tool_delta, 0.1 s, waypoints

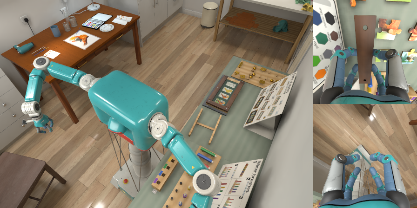R -725 1085 729, 0 100 1, 53 0 85, 36, tips 0 -24 123, 25 0 123, 0 25 123, -25 0 123. L 15 1175 77, 1 100 0, -98 1 -21, 44, tips 0 29 122, 28 0 122, 0 -28 122, -28 0 123. Base. Camera 1246, -3 77 64, 100 4 0

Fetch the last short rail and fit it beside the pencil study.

R500500499500500500501t500501499i500500501m500500500r500500500 L436544463499500501486t500479491i469500484m500530485r531500484 B500500500
